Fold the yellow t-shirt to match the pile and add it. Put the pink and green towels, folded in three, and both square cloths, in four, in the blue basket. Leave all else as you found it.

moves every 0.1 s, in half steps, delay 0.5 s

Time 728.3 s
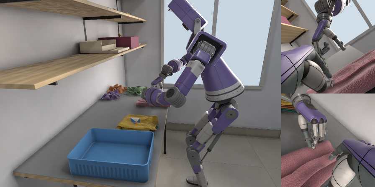C518 R528616616499599487403495475055t515499625i515595625m506543574r490540566e607559680 L519622595510583554486555418000t516460623i517446624m506457573r490460565e546581489

R490518481497530497500t501496499i501503499 L500514500
R492516487496526499500 L500512500
R495516490498516499500 L500512500
R498516495t500499500 L500508500
R498518495 L500506500
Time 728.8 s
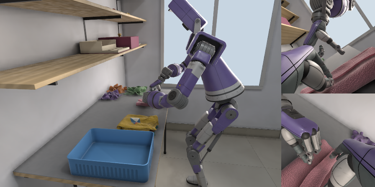C518 R523621610498599484400498503065t515492624i515601625m506543574r490540566e603573670 L520627596510582556487557419000t515461624i517445625m506457574r490460566e548584491

R498518495
R499518496
R499516497
R499512497
R499510497
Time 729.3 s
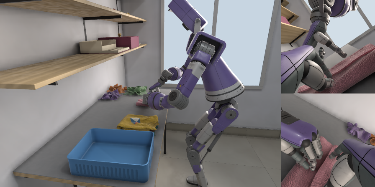C518 R522625607497599483401499515068t515489623i516600625m506543574r490540566e603579664 L520629596510582556487557419000t515462624i516444626m506457574r490460566e549585492

Lt500502500
R500504500
Ri499505498
R500500500
Rt500501500i499506498
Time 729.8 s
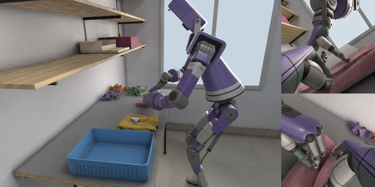C518 R522629606497599483401499515068t515489623i516600625m506543574r490540566e603580663 L520629596510582556487557419000t515461624i516444626m506457574r490460566e549585492

Ri500506498
Lt500502501
Ri500503499
R498500499
Lt500502501
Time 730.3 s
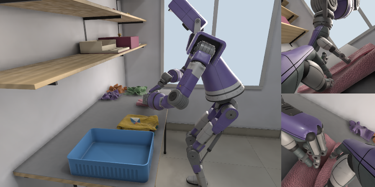C518 R522629606497599483401499515068t515489623i515602625m506543574r490540566e603580663 L520629596510582556487557419000t515462624i516444626m506457574r490460566e549585492

Ri500498501
hold
Ri501497501
Ri500498501 Lt500503500
Rt501501500
R500502506
R502502513
R502500518t500501500
R504500518t500502500 L500500500
R503500520t499504500 Lt500502501
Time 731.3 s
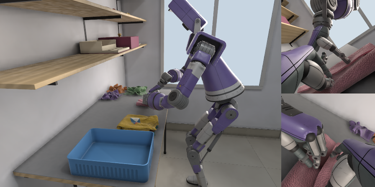C518 R522629606497599483401499515069t515489623i515604624m506543574r490540566e603581663 L520629596510582556487557419000t515462624i516444626m506457574r490460566e549585492

R502500518
R502502518
R504502518
R504502518 Lt500501500
R503500516t500501501
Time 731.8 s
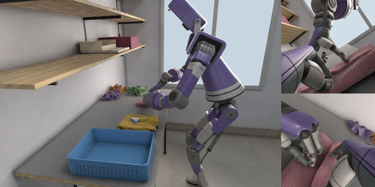C518 R522629610497599483401499515067t517491623i515604624m506543574r490540566e605578665 L520629596510582556487557419000t515463624i516444626m506457574r490460566e549585492

R503500516t499497501
R502500518t499496500
R504500518t500496500
R504500518
R502500518
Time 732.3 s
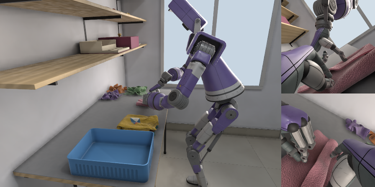C518 R523629614497599483401499515065t515494623i515604624m506543574r490540566e607575668 L520629596510582556487557419000t515462624i516444626m506457574r490460566e549585492

R502500518e502484513
R505502517498502499500e502484513
R505500517e505484510
R503500516500500500500
R501500520
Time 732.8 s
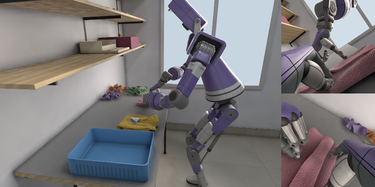C518 R524629619497599483401499515069t515489623i515604624m506543574r490540566e609572671 L520629596510582556487557419000t515462624i516444626m506457574r490460566e549585492

R504502518
R505500517
R503490514
R500478511
R501470509
